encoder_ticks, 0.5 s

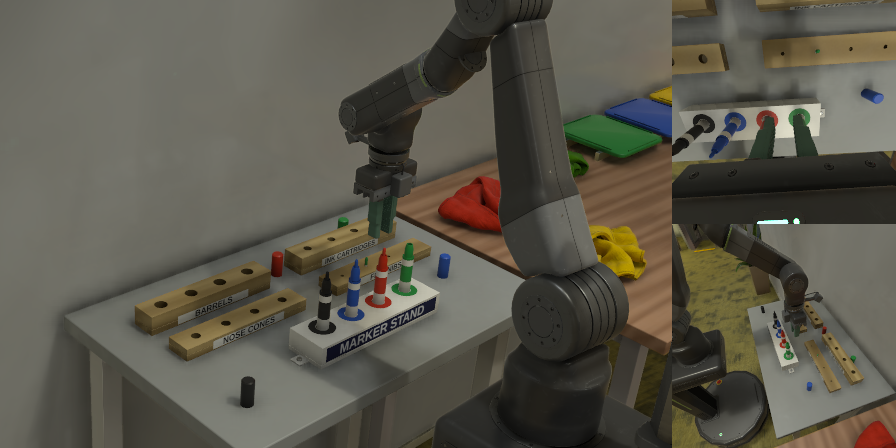R joints 8 35 92 0 53 -8, 509 -127 155, 0 0 -100, 1 -100 0, 22. Torso joints 492. Base. Camera -517 1135 960, 60 -67 -44, -72 -69 8
2136,2443,3097,2045,2653,1957,22,492,0,0,2048

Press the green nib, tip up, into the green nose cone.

2193,2600,2947,2044,2643,1901,22,492,0,0,2048
